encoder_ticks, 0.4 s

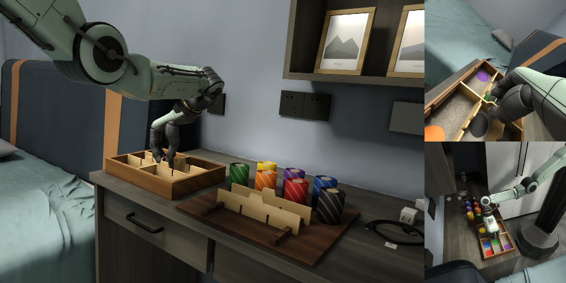R joints 19 47 42 39 -88 -91, 735 -91 59, 3 2 -100, 33 94 3, 7, tips 19 43 149, 31 69 150, 8 68 150, -13 51 67. Torso joints 626. Camera -85 -465 311, 94 27 -21, 29 -96 6
2266,2581,2525,2487,1047,1009,7,19,43,149,31,69,150,8,68,150,-13,51,67,626

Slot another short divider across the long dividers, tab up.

2275,2556,2621,2486,1002,1066,13,19,39,149,31,72,150,8,71,150,-13,49,78,626
